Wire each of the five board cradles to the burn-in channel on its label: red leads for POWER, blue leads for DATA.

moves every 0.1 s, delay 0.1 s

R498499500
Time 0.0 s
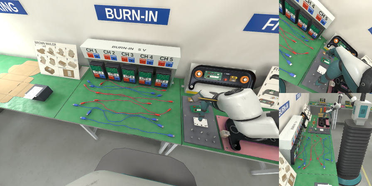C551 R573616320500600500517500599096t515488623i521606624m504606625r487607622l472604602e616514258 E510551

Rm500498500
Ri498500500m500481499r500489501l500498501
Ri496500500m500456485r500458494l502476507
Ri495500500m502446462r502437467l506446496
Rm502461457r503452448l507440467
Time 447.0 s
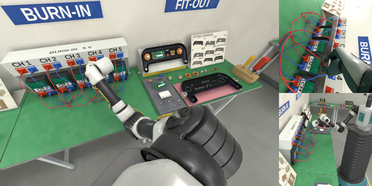C549 R438618395496569572400501494001t515535624i517556626m506545563r490543556l478541551e504621309 E451549

R483488530499477501500
R483490530500482501500
R485492527500488501500
R487495522500494500500
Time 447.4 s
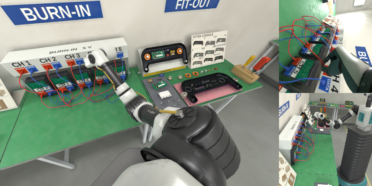C549 R430615407478569568405500469001t515535624i517556626m506545563r490543556l478541551e504610323 E451549

R491497514
hold
Rt503512496i501487495m500500499
Rt502508498i500491497
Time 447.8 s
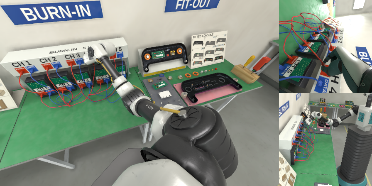C549 R428615411477570568406500467001t515535624i517557626m506545563r490543556l478541551e501606325 E451549

Rt502508498
Ri501492497m500500501
R500498499500499500500r500500501
R500498502498496500500
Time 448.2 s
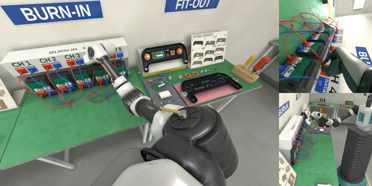C549 R428615411476570568406500467002t516534624i516557626m506545563r490543556l478541551e501606325 E451549

R500497506497493499500
R499498508
R498498507
R497499505
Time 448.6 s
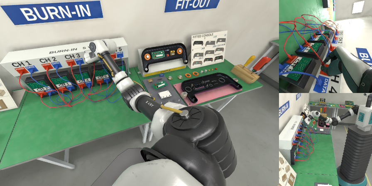C549 R427615414473572564408500461002t516535624i516557626m506545563r490543557l478541551e500601329 E451549

R497497505500499500500
R498498505
R499497505500498500500
R500498504t499509498i502490497
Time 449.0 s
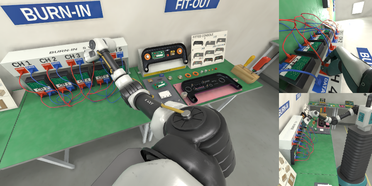C549 R426615416472572563408500460001t517535624i516557625m506545563r490543557l478541551e499598331 E451549

R500498503501499500500t498511497i502488496r500500499
Rt498512496i502487495
Rt498514495i502485494
Rt498515495i503483494m500500499
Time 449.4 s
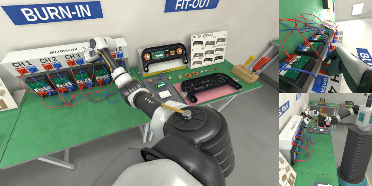C549 R426615417471572563409500459001t517535624i516556625m506545563r490543556l478541551e498597332 E451549

R500498503t499523491i504476490
R500498505500498500500t499526489i505474487
R500498507i504473487
R500498508501498500500
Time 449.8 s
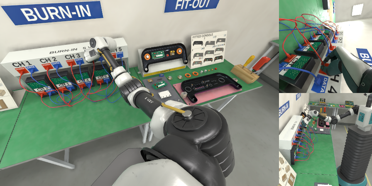C549 R426615417470572562410500457000t517535624i517556626m506545562r490543556l478541551e498595333 E451549

R499498509t499526489
R499497510
R499498511t501526489
R499499511t500526489
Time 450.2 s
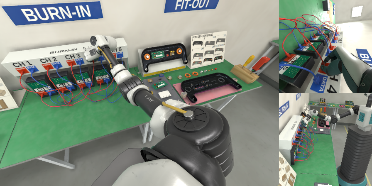C549 R426614419469572562410500456000t519536624i517556626m506545562r490543556l478541551e497593335 E451549

R499500511
R499501511
hold
hold
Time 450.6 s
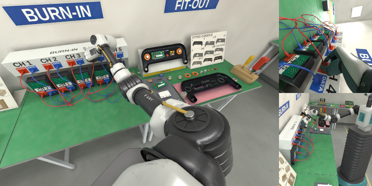C549 R425614420469573561411500455000t520537624i517557626m506545562r490543556l478541551e496592335 E451549

Rt499528488i505471485
R500502511t499529487i505470484
R500503511t499529486i506469483
R500503511
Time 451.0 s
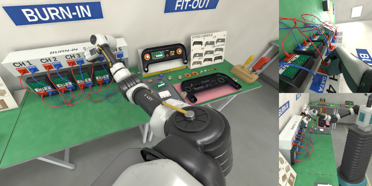C549 R425614420469572562411500455000t521538624i516557626m506545562r490543556l478541551e496591335 E451549

R500502509
R501501508
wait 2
R500502509t498528486
R500502510
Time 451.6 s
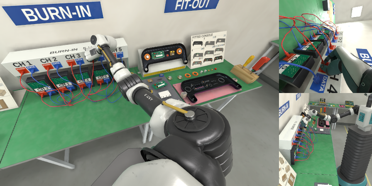C549 R425615420469572562411500455000t521538623i516557626m506545562r490543556l478541551e497591335 E451549

hold
R500501510
hold
hold
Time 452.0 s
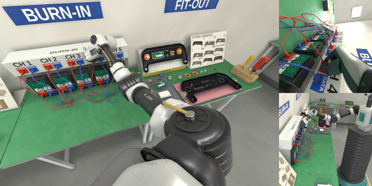C549 R425615421469572562411500455000t521538623i516558626m506545562r490543556l478541551e496590336 E451549

R501502508t498515494i503483493
R501502505t500501500i500499500
R502501503t500498500i500502500
R502501499t500495500i500503500
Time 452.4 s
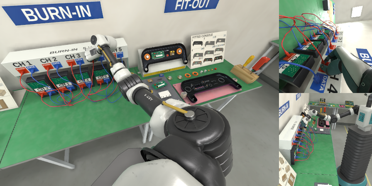C549 R426615420469572562410500456000t522538623i515561626m506545562r490543556l478541551e497592334 E451549

R503498493t497488501i499509499m500500502r500499502l500499502
R504493485t496489501i500509499m500497504r500500504l500499504
R508484475t495493501m500499504r500498505l500499503
R511479466t496495500m500499507r500499503l501499505
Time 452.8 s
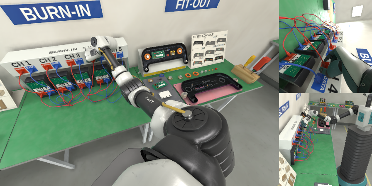C549 R428613415470572563410500456015t518526624i515570625m506543566r490542560l478540554e501598331 E451549

R515477456t498486500i500512500m500500506r500500502
R517478449t499487500m500500506r500500502l501499504
R519480442t499490500r500500502l500500502
R520482438r500500502
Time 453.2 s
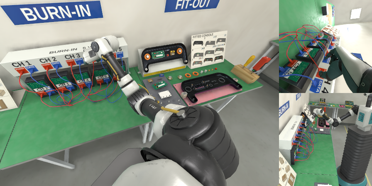C549 R434605397470571563410500456034t516513624i515582625m506543573r490541563l479539559e509610325 E451549

R520485438r500500502
R519488443
R515491455r500499501
R510494467r500499501
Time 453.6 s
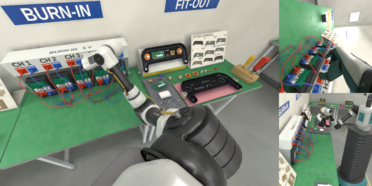C549 R442600375469571563410500456036t515511624i515582625m506544574r490541565l479539559e516619318 E451549

R505496480
R502498491
hold
hold
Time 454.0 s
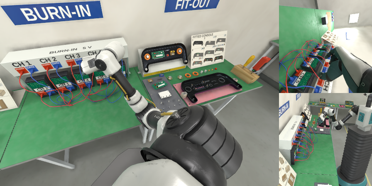C549 R443600370470572563410500456036t515511624i515582625m506544574r490540566l479539559e517621316 E451549

hold
hold
hold
hold
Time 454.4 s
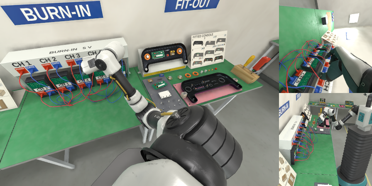C549 R443600370470572563410500456036t515511624i515582625m506544574r490540566l479539559e517620316 E451549

hold
hold
hold
hold
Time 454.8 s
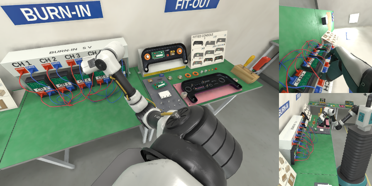C549 R443600370470572563410500456036t515511624i515582625m506544574r490540566l479539559e517620316 E451549

done
